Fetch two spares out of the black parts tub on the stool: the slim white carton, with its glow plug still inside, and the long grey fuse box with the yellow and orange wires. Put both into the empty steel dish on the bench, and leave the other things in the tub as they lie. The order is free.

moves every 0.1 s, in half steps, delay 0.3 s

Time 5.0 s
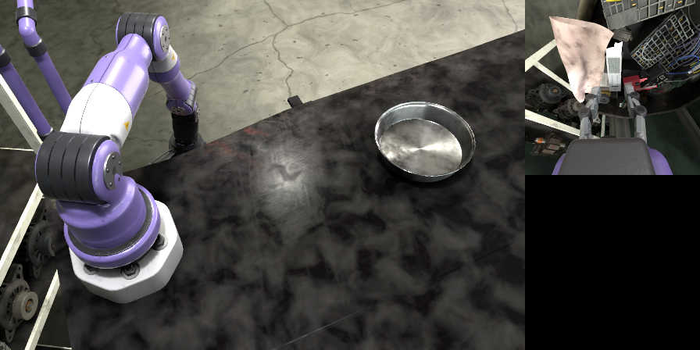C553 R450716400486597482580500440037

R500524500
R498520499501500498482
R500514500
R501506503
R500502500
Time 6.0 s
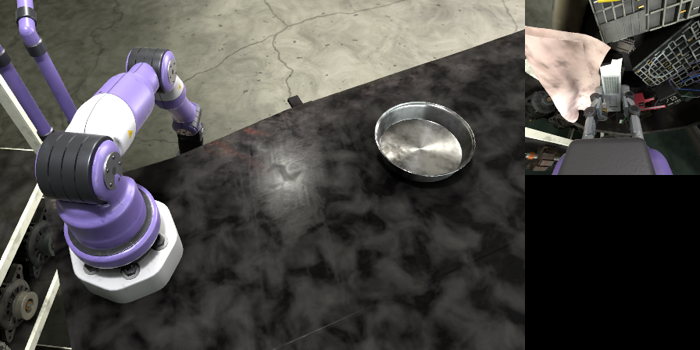C553 R451728399487597482580500440025

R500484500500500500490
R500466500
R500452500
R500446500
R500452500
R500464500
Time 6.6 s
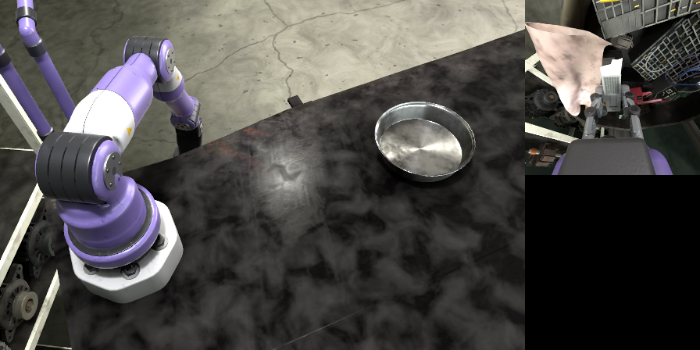C553 R451723399487598483580500440025

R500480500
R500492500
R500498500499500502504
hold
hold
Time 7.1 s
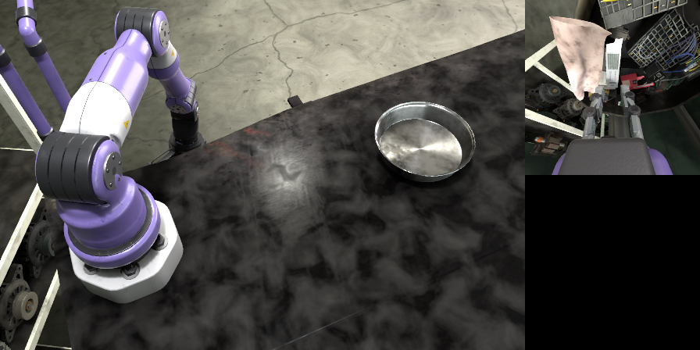C553 R451713399487597482580500440014

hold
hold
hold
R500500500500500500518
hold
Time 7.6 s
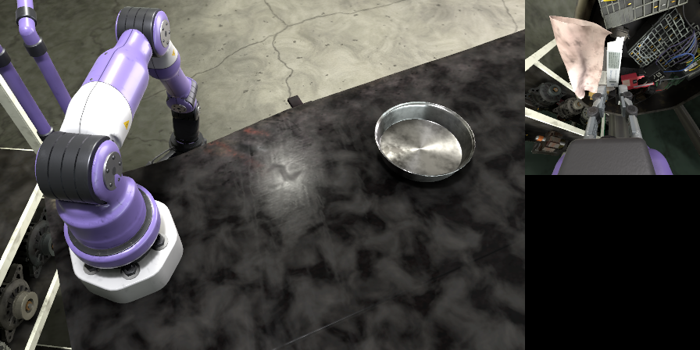C553 R451713399486597482580500440019

hold
hold
R500506500500502500500
R503522499500508500500
R503536499500512500500
